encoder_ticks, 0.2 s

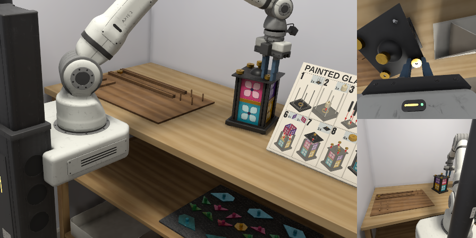R joints 31 34 81 0 65 -23, 584 -310 202, 0 0 -100, -13 -99 0, 25. Torso joints 508. Base. Camera -669 -1005 626, 70 60 -39, 67 -74 6
2396,2440,2964,2048,2790,1782,25,508,0,0,2048

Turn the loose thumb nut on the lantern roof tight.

2396,2440,2964,2049,2790,2129,0,508,0,0,2048
